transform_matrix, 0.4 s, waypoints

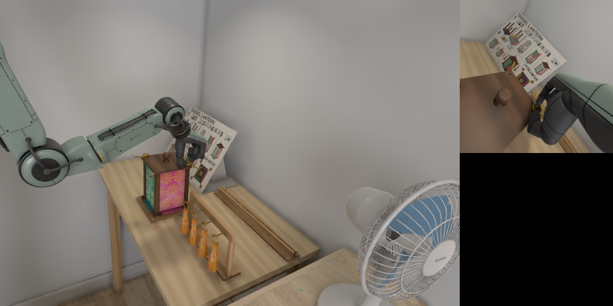R 595 221 192, 3 2 -100, 79 62 4, 7, tips 22 38 128, 24 75 130, 8 54 76, -14 52 68. Base. Camera 340 -715 660, 37 84 -39, 93 -36 10
matrix: -0.616 0.787 0.030 0.595 0.788 0.615 0.023 0.221 -0.001 0.038 -0.999 0.192; gripper: 0.007; thumb: 0.022 0.038 0.128; index: 0.024 0.075 0.130; middle: 0.008 0.054 0.076; ring: -0.014 0.052 0.068
base: 0.000 0.000 0.000

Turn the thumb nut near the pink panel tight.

matrix: -0.145 0.989 0.041 0.594 0.989 0.145 0.005 0.221 -0.001 0.041 -0.999 0.191; gripper: 0.000; thumb: 0.023 0.042 0.126; index: 0.024 0.071 0.128
